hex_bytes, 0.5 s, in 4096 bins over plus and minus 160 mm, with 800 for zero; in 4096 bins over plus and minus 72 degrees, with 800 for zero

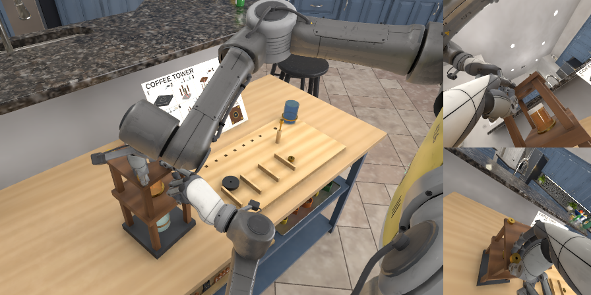R -165 514 499, 0 100 0, -37 0 93, 18, tips 16 34 133, 26 69 135, 6 68 134, -11 47 60. L -107 585 523, -75 49 45, 42 87 -24, 0, tips 27 -85 102, 31 -119 131, 5 -44 70, -11 -40 63. Base. Camera 836, 2 65 76, 100 -2 0

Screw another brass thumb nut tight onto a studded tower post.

7E88227E38037FD1AEBED7F07C88018018418047FF8448048007FC81880E7F57F1800800800FFF800800800800800800800800800800800800800800800
